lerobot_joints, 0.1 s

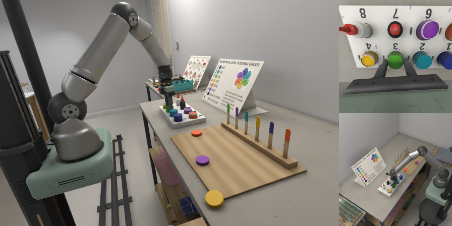R joints -18 39 25 98 -20 48 48, 475 319 61, 0 0 -100, 6 -100 0, 44. Torso joints 493. Base. Camera 208 -686 383, 24 91 -33, 95 -29 -11
{"j1.pos": -18.3, "j2.pos": 38.7, "j3.pos": 24.6, "j4.pos": 97.7, "j5.pos": -20.4, "j6.pos": 48.1, "j7.pos": 48.2, "grip.pos": 40, "t1.pos": 493.3, "forward.pos": 0.0, "left.pos": 0.0, "turn_left.pos": 0.0}

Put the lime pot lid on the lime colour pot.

{"j1.pos": -18.3, "j2.pos": 38.7, "j3.pos": 24.6, "j4.pos": 97.7, "j5.pos": -20.4, "j6.pos": 47.9, "j7.pos": 48.2, "grip.pos": 53, "t1.pos": 492.9, "forward.pos": 0.0, "left.pos": 0.1, "turn_left.pos": 0.0}
